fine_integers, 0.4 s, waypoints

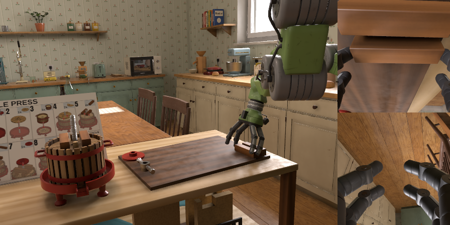R 548 -468 280, 36 -20 -91, 50 86 0, 26, tips 19 -21 146, 18 21 146, -18 21 147, -18 -21 146. L 451 -97 45, 7 38 -92, -98 19 0, 104, tips 19 63 145, 18 -56 146, -18 -68 147, -18 68 146. Base. Camera -209 774 413, 77 -60 -21, -62 -78 -4
54811,-46755,28030,7099,26310,-1475,2583,1868,-2091,14637,1842,2092,14645,-1842,2089,14660,-1842,-2100,14648,45079,-9669,4498,-17864,21762,3587,10370,1944,6324,14496,1842,-5645,14595,-1842,-6770,14693,-1842,6816,14649,0,0,0

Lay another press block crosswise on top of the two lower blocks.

54798,-46725,28047,7047,26323,-1431,2534,1869,-2066,14706,1842,2203,14624,-1842,1974,14637,-1842,-2109,14643,45131,-9504,5895,-17702,21774,3632,8870,1898,5362,14624,1842,-4712,14675,-1842,-6874,14672,-1842,6823,14642,-5,-24,-1
